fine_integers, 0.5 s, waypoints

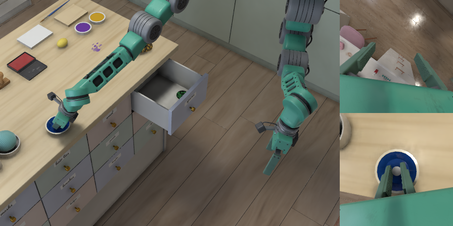R 683 -397 209, 17 -47 -87, -94 -34 0, 20. L 475 406 433, 22 -10 -97, -91 -37 -17, 104. Base. Camera 1396 652 1694, -53 -37 -76, -59 80 2
68273,-39738,20909,22708,-15945,6040,2031,47463,40603,43306,-25408,17328,-3751,10400,0,0,0

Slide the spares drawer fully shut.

68305,-39723,20989,22723,-15942,6053,3439,47483,40601,43317,-25408,17329,-3753,10400,-7,-22,0
